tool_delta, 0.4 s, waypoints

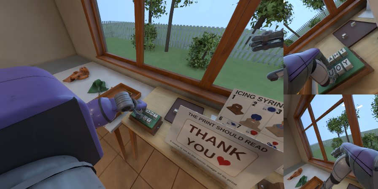R 268 68 209, -74 52 43, 29 -33 90, 96, tips 15 -12 123, 21 106 124, 4 106 125, -13 107 122. L -2 483 363, 0 100 1, -61 1 -79, 8, tips 15 -31 124, 15 -64 125, 7 -45 63, -10 -43 56. Base. Camera 560, 0 65 76, 100 0 0

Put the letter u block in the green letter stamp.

R500500500 L500500501499499500504t500503500i500498500m500500500r500501501 B500500500
